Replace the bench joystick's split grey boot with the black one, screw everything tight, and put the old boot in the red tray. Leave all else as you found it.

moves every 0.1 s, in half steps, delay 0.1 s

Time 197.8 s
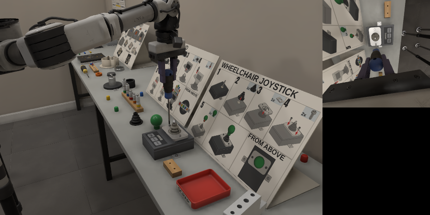C526 R501582465500600500413500451031e437536401

R500498500499614501500e494474503
R500500503500612500500
R500500500500612500500e493476502
R499500501500614500500
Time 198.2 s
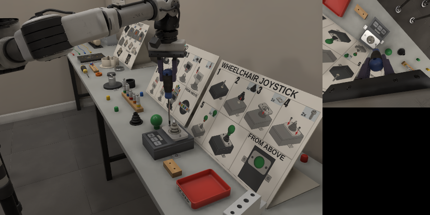C526 R501582465500600500404500527031e437531402

R500498500500614500500e493472505
R501500501500614500500
R501500501501612501500
R501500501501612501500e500496503
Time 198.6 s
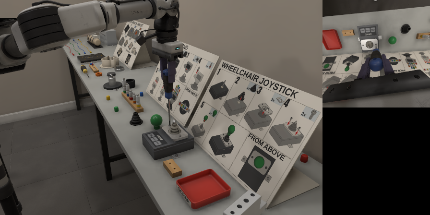C526 R501582465500600500452500587031e435526402

R501498501500614500500
R500498500499614501500
R500500500499612501500e503506500
R501500499500612500500
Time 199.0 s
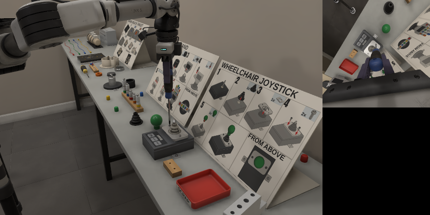C526 R501582465500600500527500596031e435525403

R501502499500606500500
R501504499500570500500
R500510500500522500500
R500510500500462500500e503510497
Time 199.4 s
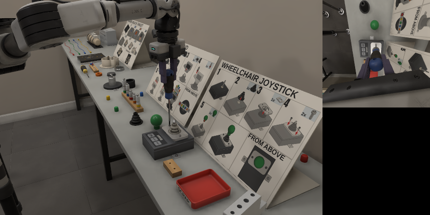C526 R502582465500600500577500564031e435525403

R499506501500416500500e504518496
R499504501500392500500
R499504501500386500500e505528494
R499504499500386500500
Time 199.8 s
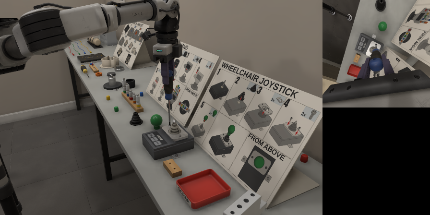C526 R501583465501600500531500595031e436528403

R499504499503384500500e503522494
R499504499501384501500e500508497
R500504500500384500500
R499504501500386500500e504516498
